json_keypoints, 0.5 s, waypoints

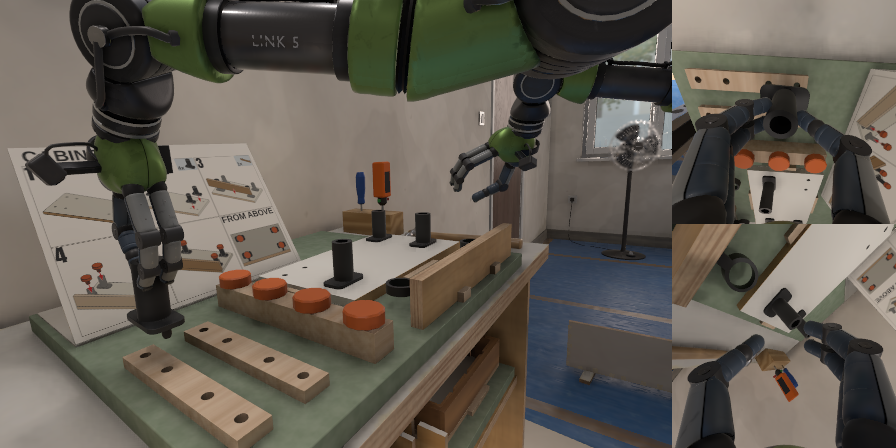R 451 -156 991, 69 12 -72, 40 76 51, 44, tips 0 -31 145, 12 30 146, -12 30 146. L 581 443 966, -3 0 -100, 100 -4 -3, 25, tips 0 21 144, 12 -21 146, -12 -22 146. Base. Camera 168 610 1077, 63 -75 -18, -77 -64 -6
{"right": {"points": [368.7, -171.0, 1076.4, 438.6, -180.4, 974.2, 463.9, -132.2, 1006.9], "thumb": [0.0, -30.7, 145.2], "index": [11.5, 29.9, 146.4], "middle": [-11.5, 29.9, 146.4]}, "left": {"points": [585.0, 442.8, 1085.5, 603.4, 442.3, 964.8, 558.6, 444.1, 966.3], "thumb": [0.0, 20.6, 144.0], "index": [11.5, -21.1, 146.1], "middle": [-11.5, -21.5, 146.3]}, "base": [0.0, 0.0, 0.000]}

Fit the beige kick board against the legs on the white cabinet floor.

{"right": {"points": [357.0, -121.3, 1081.7, 429.5, -118.3, 981.0, 409.5, -58.0, 988.7], "thumb": [0.0, -31.0, 145.2], "index": [11.5, 30.4, 146.0], "middle": [-11.5, 30.4, 146.0]}, "left": {"points": [612.9, 302.6, 1103.1, 621.1, 296.5, 982.6, 599.0, 316.2, 983.8], "thumb": [0.0, -2.5, 134.0], "index": [11.5, -0.1, 138.1], "middle": [-11.5, 0.5, 138.3]}, "base": [0.0, -0.1, 0.000]}
